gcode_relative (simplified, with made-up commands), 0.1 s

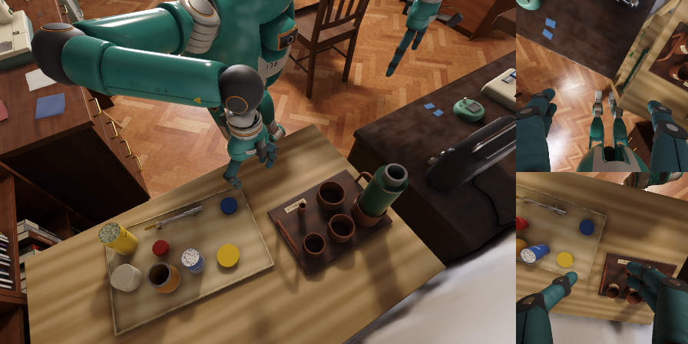R 367 -423 233, 2 1 -100, 15 99 1, 69, tips 0 -44 145, 12 43 147, -12 43 147. L 490 81 292, 0 -1 -100, 0 -100 1, 126, tips 0 75 145, 12 -74 147, -12 -74 147. Base. Camera 588 -661 742, -35 41 -84, 79 61 -3

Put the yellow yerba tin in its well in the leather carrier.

T1 G91 G1 X-17.1 Y-20.6 Z-5.3 A0.0 B-0.2 C0.9 S70.1
